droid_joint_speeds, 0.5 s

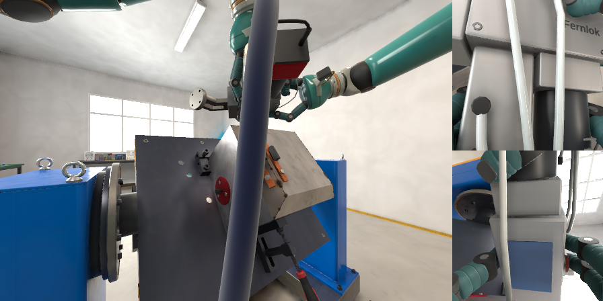R joints 118 58 -115 60 24 64 93, 620 -92 1228, 12 97 -23, 14 21 97, 54, tips 0 -29 145, 12 39 146, -12 46 147. L joints 114 33 -55 78 -96 92 -13, 536 -60 1218, 41 -25 -88, 5 -95 29, 71, tips 0 52 144, 12 -38 146, -12 -35 145. Torso joints 474. Base. Head 3 0. Camera 199 4 1098, 100 5 0, 5 -100 0

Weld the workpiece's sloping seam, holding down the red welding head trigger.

[-0.03, -0.05, 0.01, -0.08, 0.00, 0.03, 0.00, 0.69, 0.000, 0.000, 0.000, 0.000, 0.000, 0.000, 0.000, 0.000, 0.000, -0.01, -0.01, -0.01, -0.04, -0.01, -0.02, -0.04, 0.55, 0.000, 0.000, 0.000, 0.000, 0.000, 0.000, 0.000, 0.000, 0.000, 0.000, 0.000, 0.000, 0.000, 0.00, 0.00]
